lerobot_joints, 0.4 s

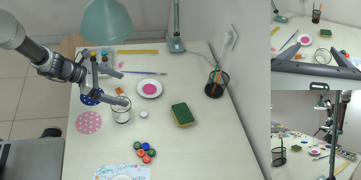R joints 0 36 32 130 42 -47 145, 558 192 130, 80 5 -60, 9 -100 3, 128. Torso joints 144. Camera 561 -365 824, 5 62 -78, 100 -8 0
{"j1.pos": -0.4, "j2.pos": 36.2, "j3.pos": 32.3, "j4.pos": 129.5, "j5.pos": 42.4, "j6.pos": -47.1, "j7.pos": 144.8, "grip.pos": 100, "t1.pos": 144.0}

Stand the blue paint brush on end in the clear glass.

{"j1.pos": -14.9, "j2.pos": 37.2, "j3.pos": 30.3, "j4.pos": 107.6, "j5.pos": 77.1, "j6.pos": -43.3, "j7.pos": 112.5, "grip.pos": 65, "t1.pos": 144.0}
